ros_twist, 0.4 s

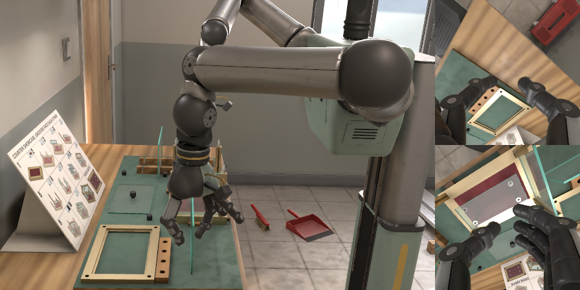R 430 -130 232, 2 8 -100, 40 91 8, 16, tips 0 -18 145, 23 16 146, 0 16 147, -23 16 147. L 458 385 218, 0 -1 -100, 82 57 0, 26, tips 0 23 145, 23 -102 129, 0 -21 146, -23 -99 132. Base. Camera 476 1161 656, -7 -95 -32, -100 6 5

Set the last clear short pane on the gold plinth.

right_twist: {linear: {x: 0.046, y: -0.229, z: 0.000}, angular: {x: -0.02, y: 0.03, z: -0.67}}
right_gripper: {position: 0.016}
right_thumb: {thumb_x: 0.000, thumb_y: 0.000, thumb_z: 0.000}
right_index: {index_x: 0.000, index_y: 0.000, index_z: 0.000}
right_middle: {middle_x: 0.000, middle_y: 0.000, middle_z: 0.000}
right_ring: {ring_x: 0.000, ring_y: 0.000, ring_z: 0.000}
left_twist: {linear: {x: -0.001, y: 0.000, z: 0.000}, angular: {x: 0.00, y: 0.00, z: 0.00}}
left_gripper: {position: 0.026}
left_thumb: {thumb_x: 0.000, thumb_y: 0.000, thumb_z: 0.000}
left_index: {index_x: 0.000, index_y: 0.000, index_z: 0.000}
left_middle: {middle_x: 0.000, middle_y: 0.000, middle_z: 0.000}
left_ring: {ring_x: 0.000, ring_y: 0.000, ring_z: 0.000}
cmd_vel: {linear: {x: 0.000, y: 0.000}, angular: {z: 0.000}}
